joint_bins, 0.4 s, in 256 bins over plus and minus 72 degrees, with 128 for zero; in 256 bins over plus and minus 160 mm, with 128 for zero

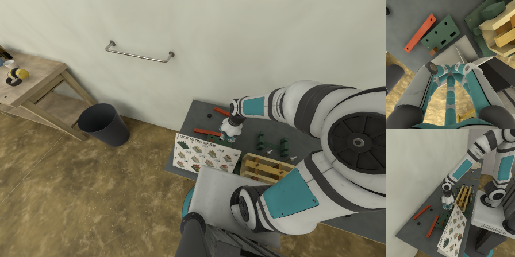R joints -20 3 138 0 38 -158, 381 118 292, 0 0 -100, -100 3 0, 12, tips 0 -14 146, 13 -5 146, 8 11 147, -8 11 147, -14 -5 147. Torso joints 820. Base. Camera 5 206 949, 48 14 -86, 29 -96 0

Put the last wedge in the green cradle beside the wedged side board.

127 131 127 128 126 129 23 128 127 128 129 128 128 128 128 128 127 129 128 128 128 128 128 128 128 128
